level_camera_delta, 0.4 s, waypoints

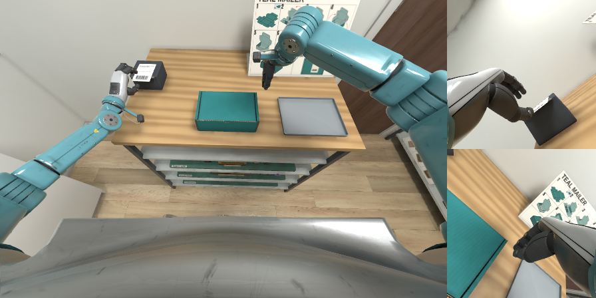R 151 388 467, 0 99 -10, 2 10 99, 0, tips 15 40 125, 21 51 126, 5 51 125. L -347 417 532, 5 50 86, -3 87 -50, 34, tips 15 -22 124, 21 -71 125, 4 -71 125. Base. Head 0 62. Camera 526, 0 88 47, 100 0 0

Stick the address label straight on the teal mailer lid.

R500500500t500505499i500497499m500498500 L500534504501500500501t500500500m500500499 B500500500
